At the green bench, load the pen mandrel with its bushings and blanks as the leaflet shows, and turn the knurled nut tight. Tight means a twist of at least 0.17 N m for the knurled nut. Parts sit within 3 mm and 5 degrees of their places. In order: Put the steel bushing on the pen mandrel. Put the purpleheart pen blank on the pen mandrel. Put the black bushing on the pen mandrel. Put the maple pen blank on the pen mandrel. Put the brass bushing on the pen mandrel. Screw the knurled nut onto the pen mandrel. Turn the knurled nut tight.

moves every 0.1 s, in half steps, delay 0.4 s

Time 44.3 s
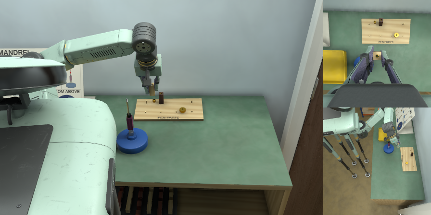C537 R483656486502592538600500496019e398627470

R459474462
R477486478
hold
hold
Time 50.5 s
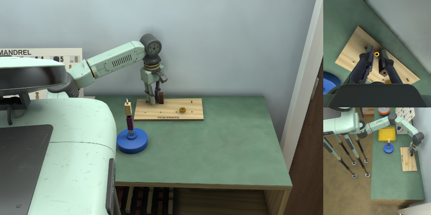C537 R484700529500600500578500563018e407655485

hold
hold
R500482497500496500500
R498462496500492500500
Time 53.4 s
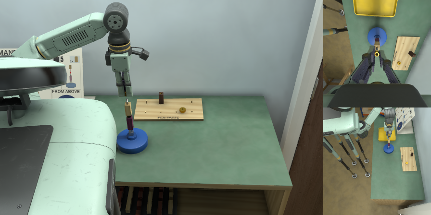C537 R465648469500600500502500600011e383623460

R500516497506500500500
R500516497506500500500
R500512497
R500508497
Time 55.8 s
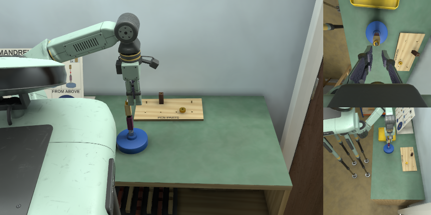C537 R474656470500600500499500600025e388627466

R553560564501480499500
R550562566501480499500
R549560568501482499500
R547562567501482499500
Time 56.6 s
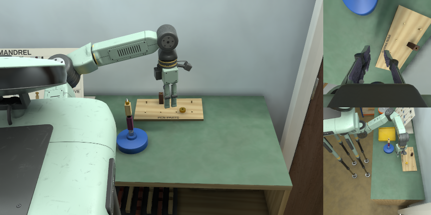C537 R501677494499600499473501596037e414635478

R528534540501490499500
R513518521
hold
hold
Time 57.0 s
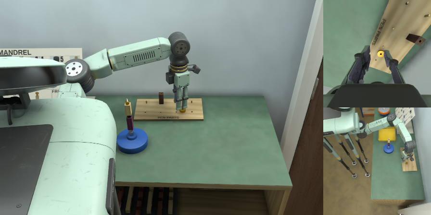C537 R511690507499600499461500592037e424642481

R500500500
R501504501
R500518500
R500532500
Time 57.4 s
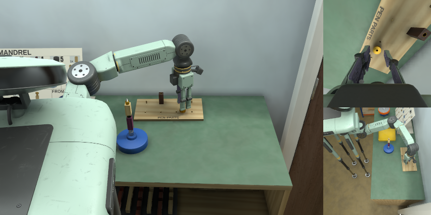C537 R513693511500600499458501591037e429645482

R500530500
R500522500
R500510500
R500504500
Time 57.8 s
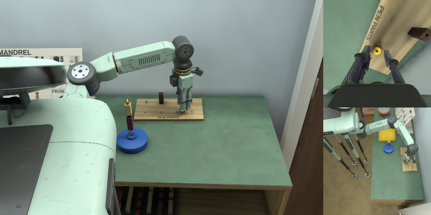C537 R513696511500600500458500591037e428646483

hold
R500500500500500500463
R500500500
hold
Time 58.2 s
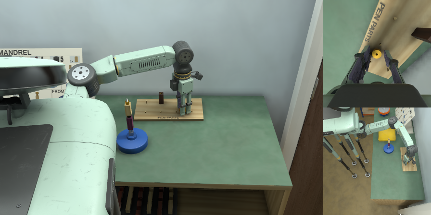C537 R513699511500600500458500591037e428647483

hold
hold
hold
hold
hold
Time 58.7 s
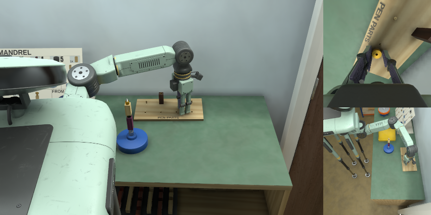C537 R513700511500600500458500591025e428647483

hold
hold
R500482500500498500500
R497462497500494500500
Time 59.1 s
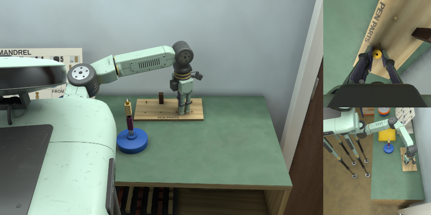C537 R513700511500600500458500591023e428647483

R487440485500484500500
R472430474500476500500
R458426460500470500500
R446432449500468500500e444468486
R439438442499468501500e440482490
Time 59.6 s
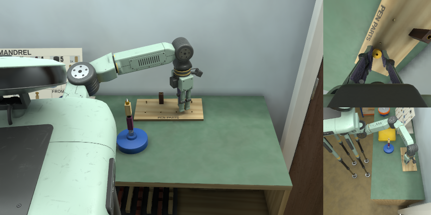C537 R513694510500600500455500589023e428646483

R436444440499468501500e440478485
R436444440499466501500e439470478
R435442438499466501500e444486483
R433440443496466502500e446486482
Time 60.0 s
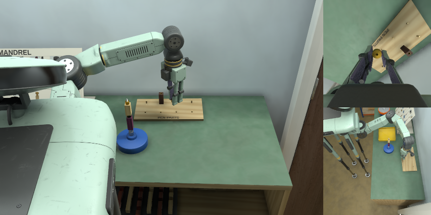C537 R504679501501600501437500577023e419637479

R433438448496466502500e447474472
R436432454499466501500e451462462
R438430455499466501500e452466460
R432438452499468501500e454488476
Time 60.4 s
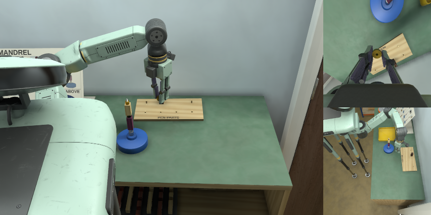C537 R490667488501600501420500560023e406633476

R429452450499468501500e450498477
R439472456499474501500
R454486465497482503500
R477496481
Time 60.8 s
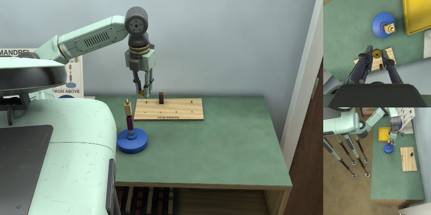C537 R477653478501600501408500538023e395626468

R491500495
R499500501499500499500
hold
R500500500500496500500
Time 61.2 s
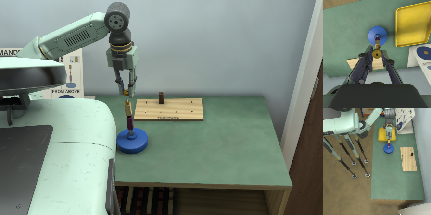C537 R465648469500600500403500523023e385625463

R501500499500470500500e497488489
R501502499500448500500e497494494
R500510500500460500500
R499518501e496512507
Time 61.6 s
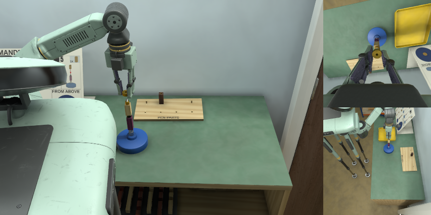C537 R465648469500600500403500522023e384626463

R499518501500498500500
R500514500
R500510500
R500508500
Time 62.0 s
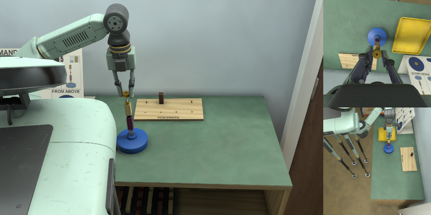C537 R465649469500600500400500497023e383625462

hold
hold
R501502501500542500500
R501502501500584500500
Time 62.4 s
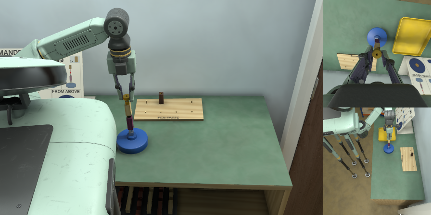C537 R465652469500600500400500497023e382627463

R501502501500604500500e524550545
R501502501501606499500e513530526
R501502501501608499500e503512508
R501502501500604500500e500500500
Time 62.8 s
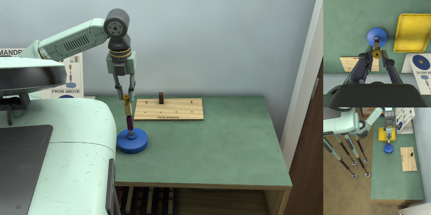C537 R465652469500600500401500516023e383628464

R501502501500606500500e500500500
R501502501500606500500e500500500
R501502501500606500500e500502500
R501502501500606500500e500502500
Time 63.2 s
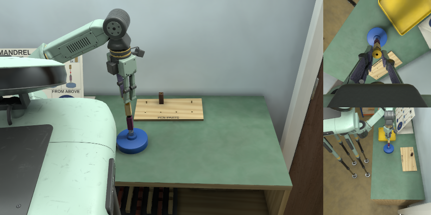C537 R465652469500600500440500580023e386635470

R501502501500604500500e499502501
R500502500500604500500e499500501
R500502500500606500500e499498499
R500502500500606500500e499500499
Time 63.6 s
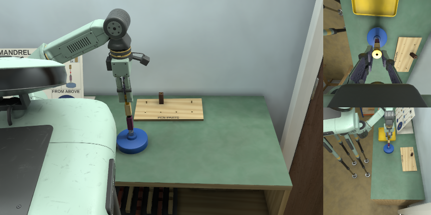C537 R465652469500600500511500599023e386635470

R500502500500604500500e500502500
R500502500500606500500e500500500
R500502500500604500500e500500500
R500502500500606500500e500500500
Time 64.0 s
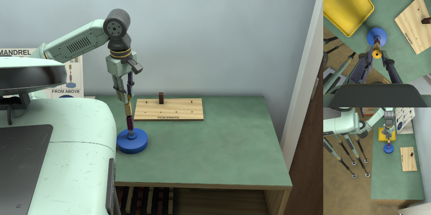C537 R465652469500600500577500564023e386635470

R500502500500606500500e500500500
R500502500500604500500e500500500
R500502500500604500500e500500500
R500502500500604500500e500500500
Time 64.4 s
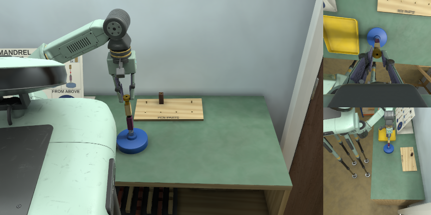C537 R465652469500600500599500483023e386635470

R500502500500604500500e499500499
R500502500500596500500e499500499
R500502500500562500500
R500502500500524500500
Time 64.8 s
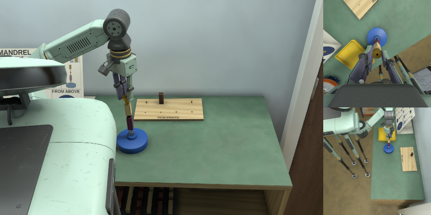C537 R465652469500600500567500426023e386635470

Re499498499
R500502500500500500500
hold
R500502500500500500510
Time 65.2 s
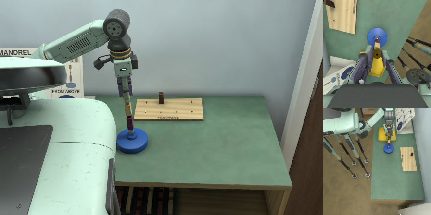C537 R465653469500600500518500402023e386635470

R500502500500500500509
hold
hold
R500498500500492500500
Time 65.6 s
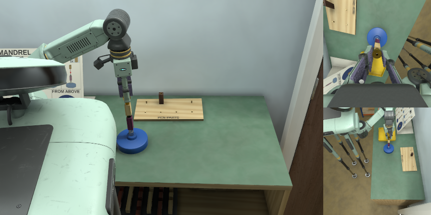C537 R465653469500600500517500401023e386635470

R500498500500452500500
R500500500500412500500e476448453
R500500500500392500500e479452455
R501500501500386500500e488468469
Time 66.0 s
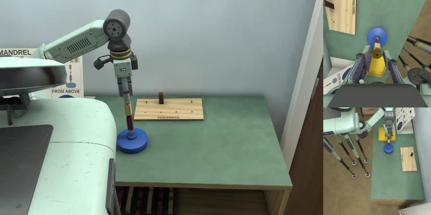C537 R465653469500600500517500402032e386635470

R501500501499386499500e495488487
R500500500500386500500e499500499
R500500500500386500500e499500499
R501500501500386500500e497498497
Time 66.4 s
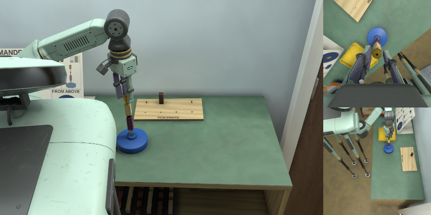C537 R465653469500600500572500430032e382627463

R500500500500386500500e497500500
R500500500500386500500e499504504
R500502500500386500500e500506506
R500500500500386500500e502506504
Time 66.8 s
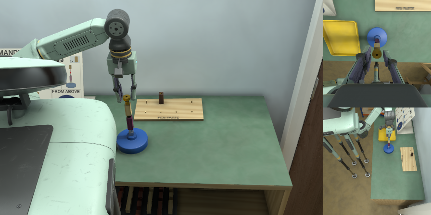C537 R465653469500600500600500506032e382625461

R500500500500388500500e499500499
R500500500500386500500e499498499
R500500500500388500500e500500500
R499500501500386500500e502506504
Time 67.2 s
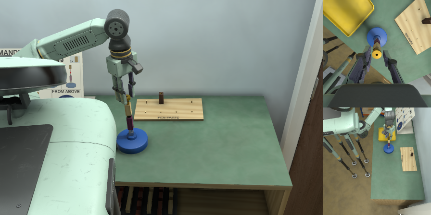C537 R465653469500600500563500577032e382626462

R499500501500386500500e498498496
R500500500500384500500e498494496
R500500497500384500500e500498500
R500500500500386500500e502504504
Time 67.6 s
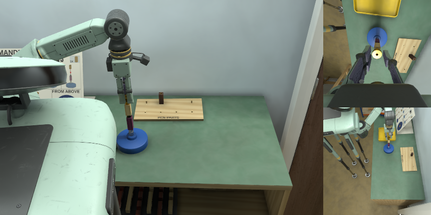C537 R465653469500600500487500599032e382626462

R499502501500386500500e501500499
R500500500500386500500e498496496
R500500497500388500500e501498499
R500500500500386500500e501502501
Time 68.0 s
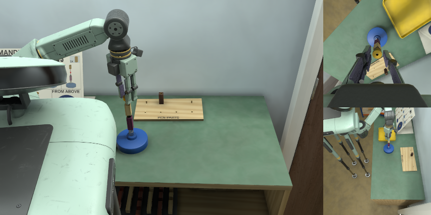C537 R465653469500600500417500556032e381625461

R500500500500388500500e502504504
R500500500500386500500e500498500
R500500500500388500500e497482483
R500500500500394500500e495478476
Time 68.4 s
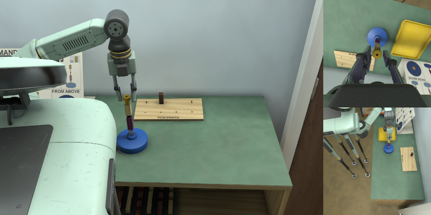C537 R465653469500600500402500478032e381625461

R500500500499434499500
R500500500499474499500
hold
R500500500500500500468
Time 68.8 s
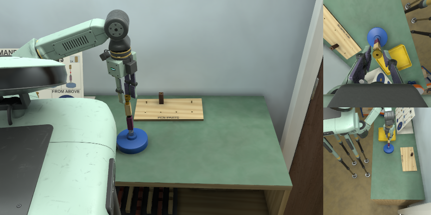C537 R465653469500600501450500413032e381624460

hold
hold
hold
hold
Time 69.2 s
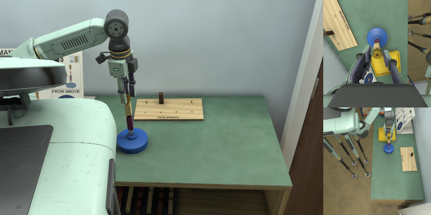C537 R465653469500600500469500405032e380622457

hold
R500500500500508500500
R500500500500546500500e509528531
R500500500500588500500
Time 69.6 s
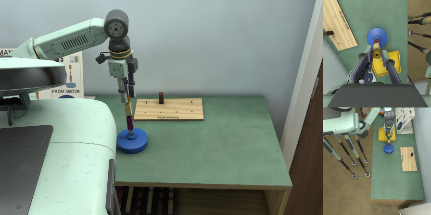C537 R465653469500600500469500405024e380622457

R500500500500608500500e526564563
R500500500500614500500e527558553
R500500500500612500500e516532529
R500500500500612500500e506510508
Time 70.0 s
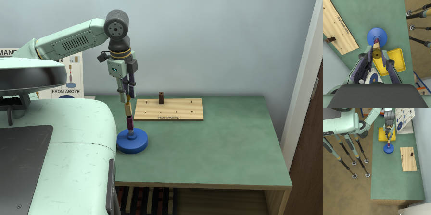C537 R465653469500600500440500420023e382627463

R501500501500612500500e500500500
R501500501500612500500e499500499
R501500501500614500500e499498499
R501500501500614500500e500500500
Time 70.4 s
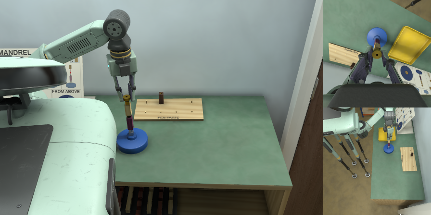C537 R465653469500600500400500490023e386635470

R501500501500614500500e499502501
R501500501500612500500e500500500
R501500501500614500500e499498499
R501500501500612500500e499498499
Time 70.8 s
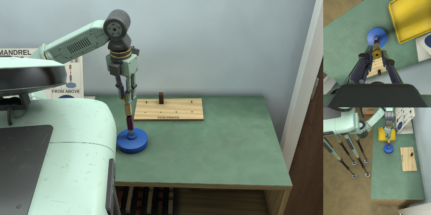C537 R465653469500600500419500558023e386635470

R501500501500614500500e497500500
R501500501500612500500e499502501
R500500500500614500500e500502500
R500500500499616499500e499500499
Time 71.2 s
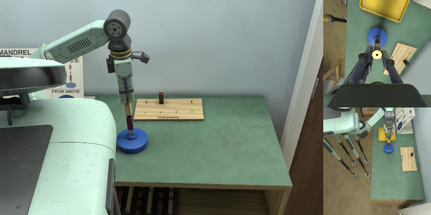C537 R465653469500600500488500599023e386635470

R500500500500614500500e499500499
R500500500500614500500e500500500
R500500500500612500500e501500501
R500500500500612500500e500498500
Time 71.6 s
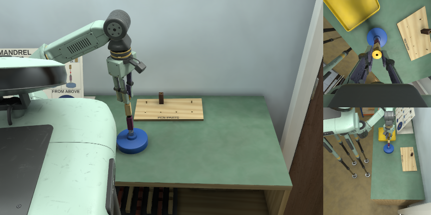C537 R465653469500600500564500577023e386635470

R500500500500614500500e500500500
R500500500500614500500e500500500
R500500500500614500500e500500500
R500500500500614500500e500500500
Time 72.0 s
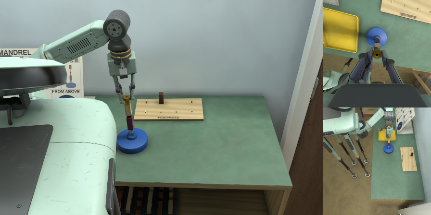C537 R465653469500600500600500505023e386635470

R500500500500612500500e500500500
R500500500500606500510e499498499
R500500500500570500509
Re500500500
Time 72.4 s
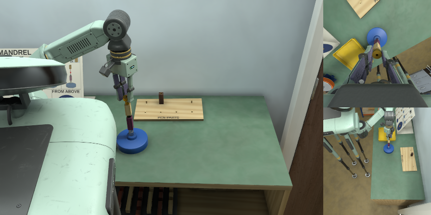C537 R465653469500600500571500430023e386635470

R500500500500504500500
R500500500
hold
hold
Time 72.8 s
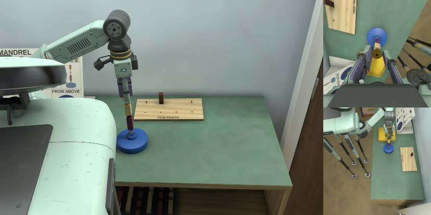C537 R465653469500600500518500402033e386636471

hold
hold
hold
R500500500500454500500
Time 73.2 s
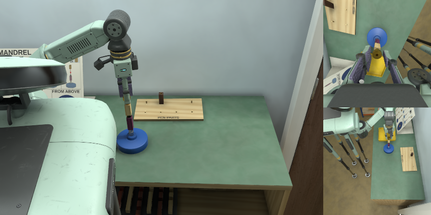C537 R465653469500600500518500402032e386635470

R500500500500408500500e475446451
R500500500500388500500
R500498500500388500500e486468468
R500500500500386500500e497494494
R501500501500386500500e500500500
R500500500500386500500e498496496
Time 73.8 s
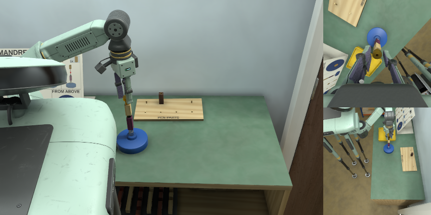C537 R465653469500600500556500417032e383630466

R500500500500388500500e499500499
R500500500500388500500e500504503
R500500500500386500500e500506506
R500500500500386500500e500506506
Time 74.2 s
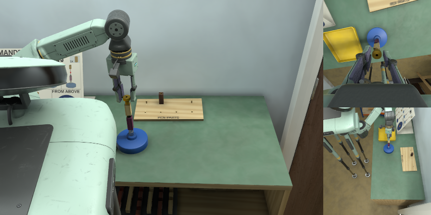C537 R465653469500600500599500486032e382626462

R500500500500386500500e499500499
R500500500500386500500e499498499
R500500500500388500500e500502503
R500500500500386500500e502506504
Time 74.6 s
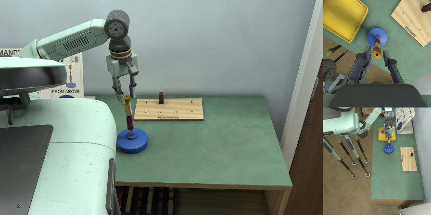C537 R465653469500600500578500563032e382626462

R499500501500386500500e498498496
R499500501500386500500e497494494
R499500499500388500500e500498500
R500500500500386500500e502504504
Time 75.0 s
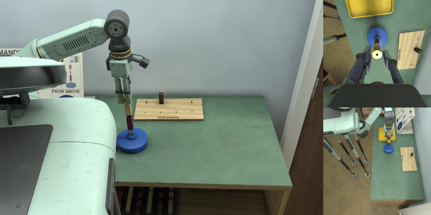C537 R465653469500600500507500600032e382626462

R500500500500386500500e501500499
R500500500500388500500e500496494
R499500499500386500500e501498499
R500500500500386500500e502502504
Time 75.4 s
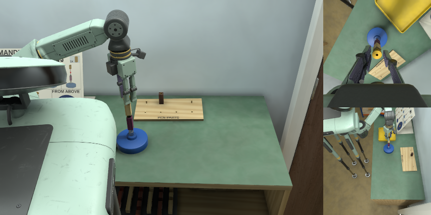C537 R465653469500600500431500572032e381626461

R500500500500388500500e502502504
R500500500500386500500e501498499
R501500499500386500500e500498497
R501500499500386500500e497486486
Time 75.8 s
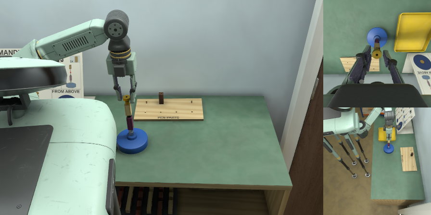C537 R465653469500600500400500498032e381626461

R500500500500396500500e494476478
R500500500500434500500
R500500500499474499500
hold
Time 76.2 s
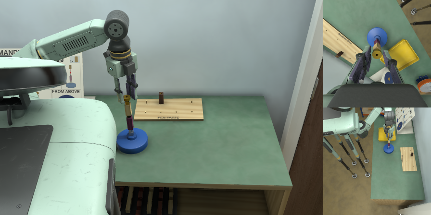C537 R465653469500600500434500425032e381625461

R500500500500500500468
hold
hold
hold
